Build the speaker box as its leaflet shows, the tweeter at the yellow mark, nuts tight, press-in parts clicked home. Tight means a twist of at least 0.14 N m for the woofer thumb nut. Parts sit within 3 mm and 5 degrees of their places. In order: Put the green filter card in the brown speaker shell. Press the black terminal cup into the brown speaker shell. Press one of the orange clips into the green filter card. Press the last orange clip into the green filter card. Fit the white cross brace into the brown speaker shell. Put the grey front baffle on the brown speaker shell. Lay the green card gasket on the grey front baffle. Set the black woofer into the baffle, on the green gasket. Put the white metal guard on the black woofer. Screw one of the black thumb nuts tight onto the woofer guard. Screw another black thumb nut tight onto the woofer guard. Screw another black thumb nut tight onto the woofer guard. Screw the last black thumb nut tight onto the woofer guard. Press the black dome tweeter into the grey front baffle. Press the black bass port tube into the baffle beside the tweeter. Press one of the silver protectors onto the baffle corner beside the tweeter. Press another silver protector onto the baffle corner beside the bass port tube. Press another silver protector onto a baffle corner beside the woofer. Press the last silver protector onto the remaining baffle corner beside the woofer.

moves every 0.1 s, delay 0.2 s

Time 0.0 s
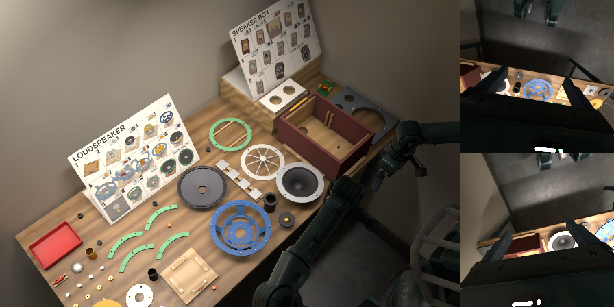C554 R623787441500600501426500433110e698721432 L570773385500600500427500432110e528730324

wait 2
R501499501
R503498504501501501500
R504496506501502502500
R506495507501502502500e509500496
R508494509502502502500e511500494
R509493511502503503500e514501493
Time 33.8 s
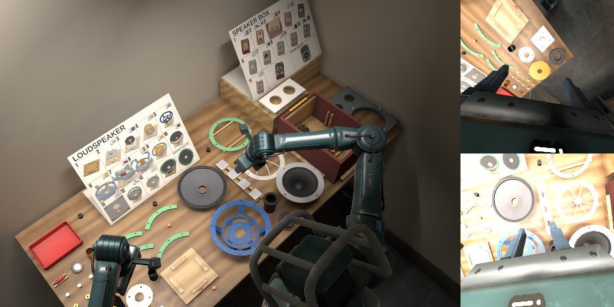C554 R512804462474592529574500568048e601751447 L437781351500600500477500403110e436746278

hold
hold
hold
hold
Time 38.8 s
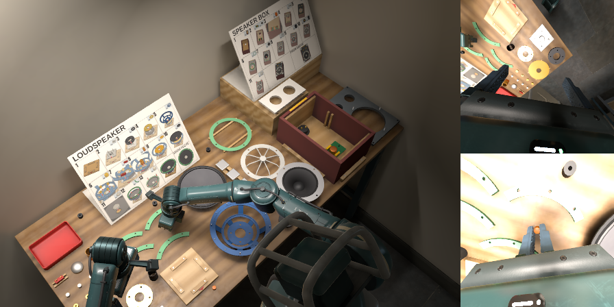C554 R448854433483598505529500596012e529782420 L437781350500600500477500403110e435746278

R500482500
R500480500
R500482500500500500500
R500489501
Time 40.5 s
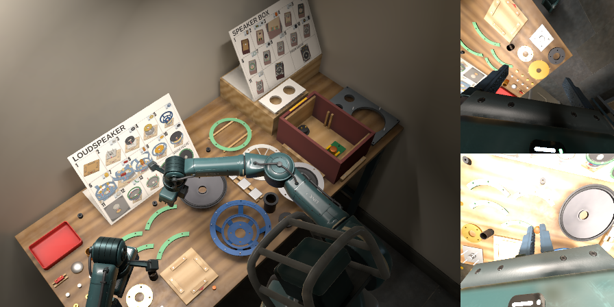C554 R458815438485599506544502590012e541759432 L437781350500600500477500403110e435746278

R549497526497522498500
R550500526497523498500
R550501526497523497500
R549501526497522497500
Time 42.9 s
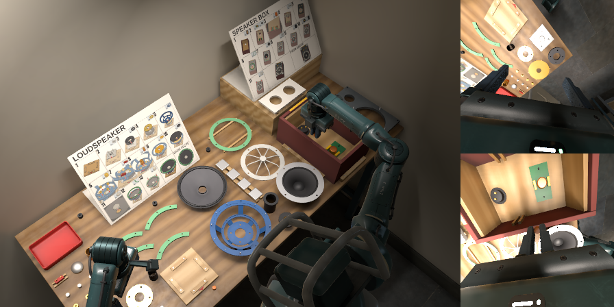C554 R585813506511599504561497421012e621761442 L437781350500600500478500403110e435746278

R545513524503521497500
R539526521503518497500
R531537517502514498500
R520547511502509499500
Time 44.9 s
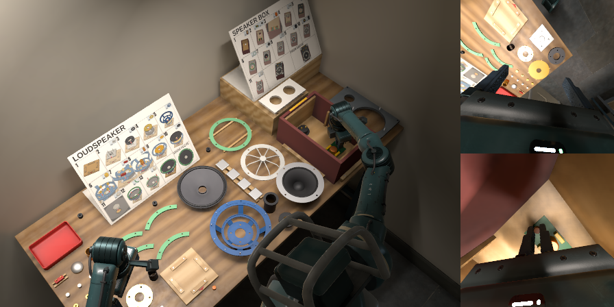C554 R611848519517598504525500403012e614774446 L437781350500600500477500403110e435746278

hold
R500505500
R500508500
R500510500
R500512500
R500512500499500501500
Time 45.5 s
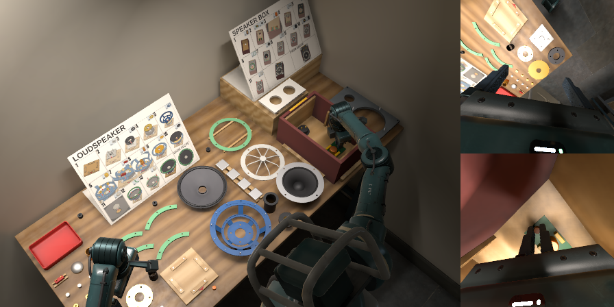C554 R611849519517598505525500403012e614774446 L437781350500600500477500403110e435745278

R500511500
R500507500
R500503500
R500500500
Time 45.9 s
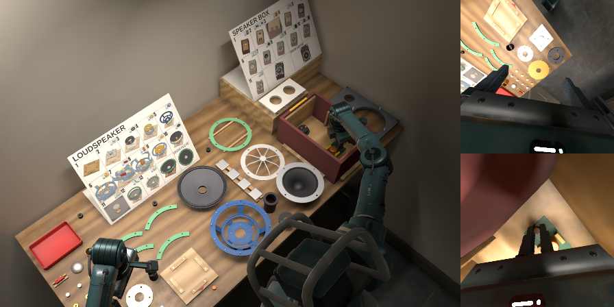C554 R611849519517598505525500403012e614775446 L437781350500600500477500403110e435746278

R500497500500500500500
R500496500
hold
hold
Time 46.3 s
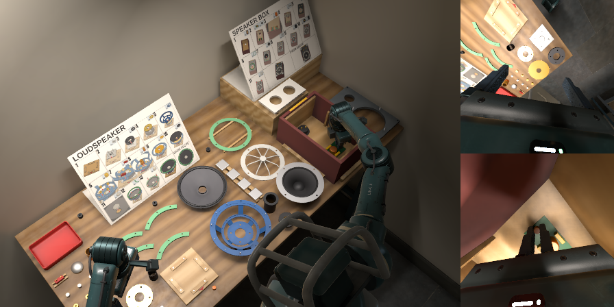C554 R611849519517599504525500403012e615774446 L437781350500600500478500403110e435746278

R500496500500500500510 L510508504500503500460
R500493500 L522517510500507500460
R500481500 L531525514500510500460
R499465500 L536529516500511500460
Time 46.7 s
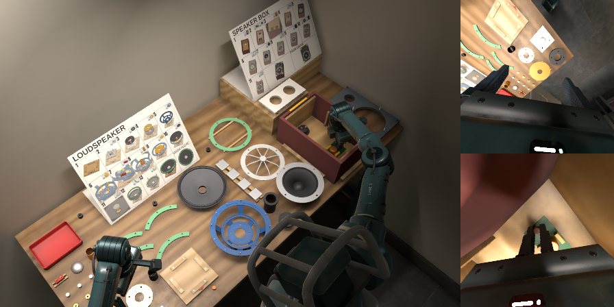C554 R611849519516599504525500403012e615774446 L440783352500600500474499403105e435746278

R496449497501498500500 L539531517500512500460
R492442492500496500500e517476492 L540531518500513500460e499498528
R485449484499493500500 L539530518501512499460
R479456479498490500500 L539531520500512499461
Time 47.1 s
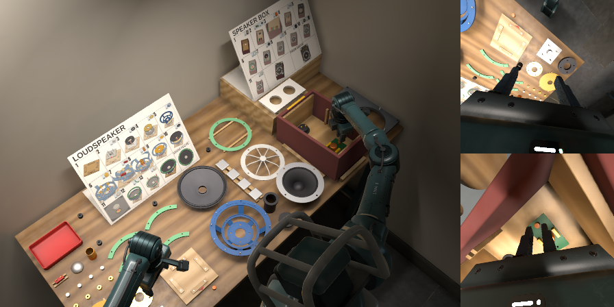C554 R609833518516599505527500404022e618769444 L456796360499600499458499409069e434747287

R473463473497487501500 L539531519500512500500
R468470468497484501500 L538532518501512500500
R465476464497483501500 L536535517501512500500
R462479462496482502500 L532539516500510500500
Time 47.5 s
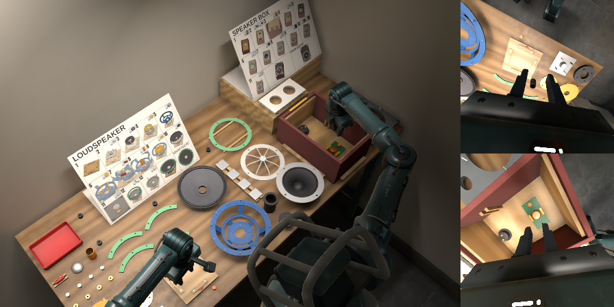C554 R598814506513599505545498411022e628763439 L475811369499600500440499420028e434748306

R461480462496482502500 L527543514500508500500e507516536
R461481462496482501500 L520546511501507499500e506518528
R462481462496481501500 L513549507501505499500
R462481461496481502500e494489502 L508549505
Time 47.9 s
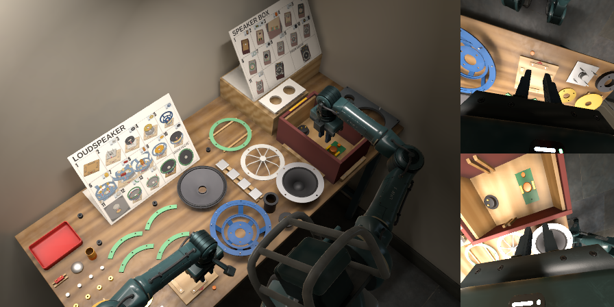C554 R582805491510599504566497425022e630762438 L487829375500600500430499428025e437755322

R461481462496481502500 L504541503500501500500
R461481462497482502500 L501530501
R461481461497481502500 L499516500
R461481462497481502500 L500506500
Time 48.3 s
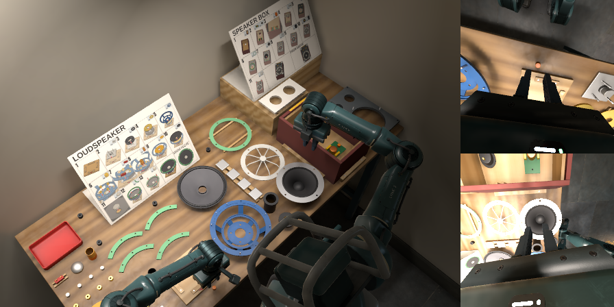C554 R566796475507600503584496446022e626757439 L489847376500600499428499430025e438765328

R462481463498482502500 L500500500
R462481462498482502500e477481505
R462481462498482502500e476478503
R464481464498482502500
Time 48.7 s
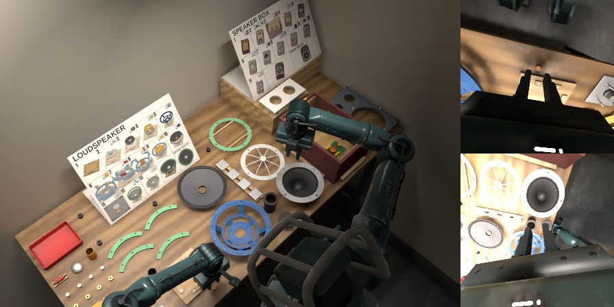C554 R551788461503600502595497468022e620753441 L489849376500600499428500430025e438766328

R470485471498486502500
R478489478498490502500
R489495489499494501500
R496498497
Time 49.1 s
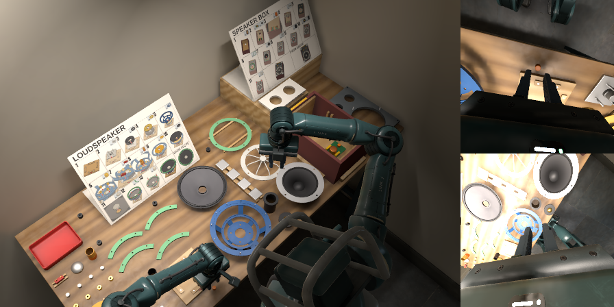C554 R536780446500600500600500492022e608744442 L489848376500600500428500430025e438766328

hold
hold
L502508498
L504516496
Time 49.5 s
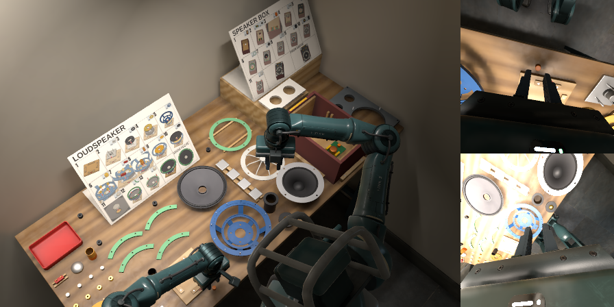C554 R535780445500600500600500495022e607743442 L489848376500600500428500430025e438766328

L503519496
L501516499
L500509500
L500503500
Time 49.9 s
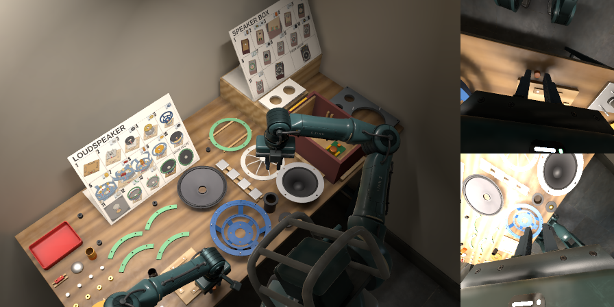C554 R535780445500600500600500494022e607743442 L490855375500600499428500430025e438770329

hold
L500500500500500500475
hold
hold
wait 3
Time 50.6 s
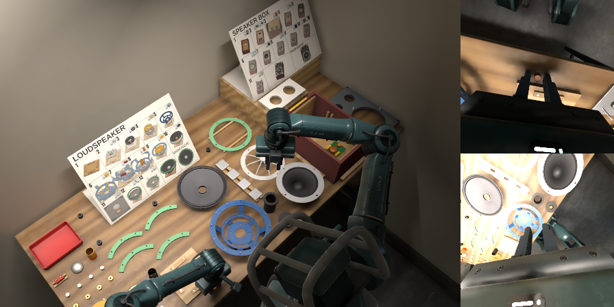C554 R535780445500600500600500494022e607743442 L490856375500600500428500430025e438771329

hold
hold
L500498500
L500488500
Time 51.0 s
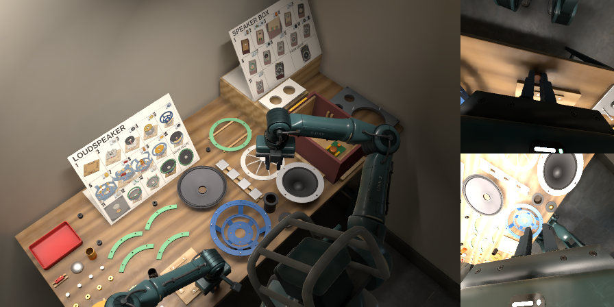C554 R535780445500600500600500494022e607743442 L490856375500600500428500430012e438771329

L500476500e499482497
L501466500
L501462499
L500460499
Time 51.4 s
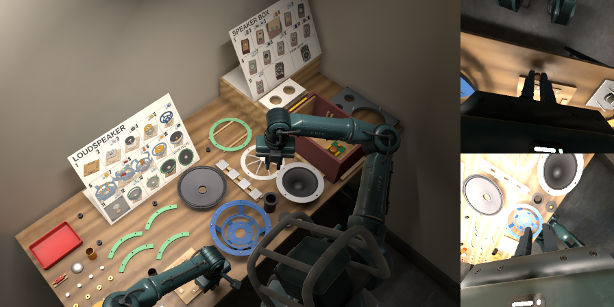C554 R535780445500600500600500494022e608743442 L490847375500600500428500430012e438764328

L500460499
L501461499
L501461500
L500460500e502479491
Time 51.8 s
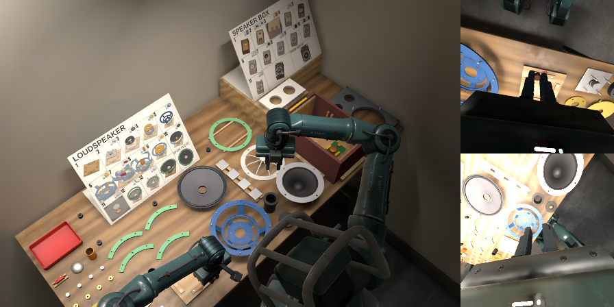C554 R535780445500600500600500494022e608743442 L490830375500600500428500430012e438756324

L500461500e503478491
L501467500
L500475500
L500487500
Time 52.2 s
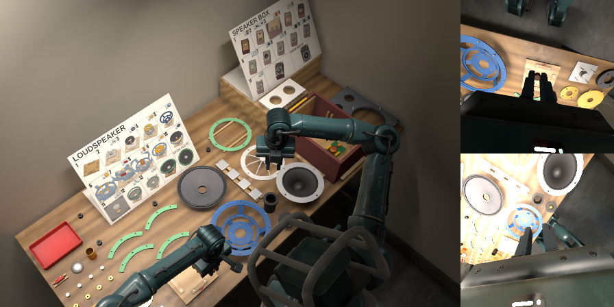C554 R535780445500600500600500494022e607743442 L490813375500600500428500430012e439747321

hold
L500500500
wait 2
B501498498
B503495495
